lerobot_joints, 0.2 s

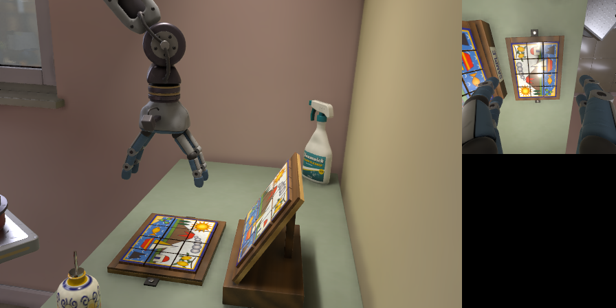R joints 35 10 130 0 40 -158, 614 -222 947, 0 0 -100, -55 84 0, 126, tips 19 -73 146, 18 74 147, -18 74 147, -18 -74 147. Torso joints 371. Base. Camera 142 -841 1242, 69 65 -31, 69 -72 4
{"j1.pos": 35.0, "j2.pos": 10.4, "j3.pos": 129.7, "j4.pos": 0.1, "j5.pos": 40.0, "j6.pos": -158.3, "grip.pos": 100, "thumb_x.pos": 18.9, "thumb_y.pos": -73.4, "thumb_z.pos": 146.3, "index_x.pos": 18.4, "index_y.pos": 74.1, "index_z.pos": 146.7, "middle_x.pos": -18.4, "middle_y.pos": 74.0, "middle_z.pos": 146.8, "ring_x.pos": -18.4, "ring_y.pos": -73.9, "ring_z.pos": 146.6, "t1.pos": 370.8, "forward.pos": 0.0, "left.pos": 0.0, "turn_left.pos": 0.0}

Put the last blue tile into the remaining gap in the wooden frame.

{"done": true}
